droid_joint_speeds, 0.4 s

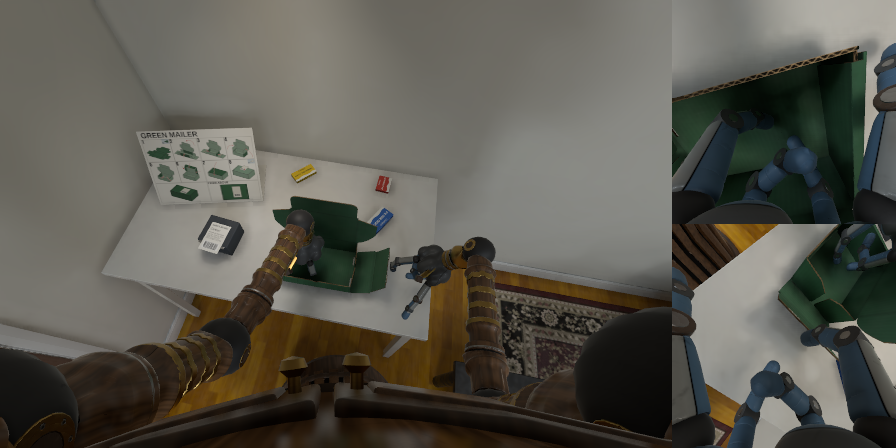R joints -29 -10 44 88 41 -83 -8, 465 -258 98, 12 54 -83, 97 -23 0, 101, tips 0 -146 157, 45 0 179, 0 -26 114, -22 0 179. L joints -6 11 -17 62 3 -73 -52, 562 74 20, 0 0 -100, -29 96 0, 101, tips 0 146 157, 31 -2 178, 0 25 113, -20 1 178. Torso joints 714. Base. Camera 95 -5 1140, 48 -3 -88, -6 -100 0

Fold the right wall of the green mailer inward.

[-0.01, 0.05, -0.11, -0.21, 0.08, 0.21, -0.05, 0.48, 0.000, 0.000, 0.000, 0.000, 0.000, 0.000, 0.000, 0.000, 0.000, 0.000, 0.000, 0.000, 0.00, -0.01, 0.00, 0.01, 0.00, 0.00, 0.00, 0.48, 0.000, 0.000, 0.000, 0.000, 0.000, 0.000, 0.000, 0.000, 0.000, 0.000, 0.000, 0.000, 0.000, 0.000, 0.000, 0.000]
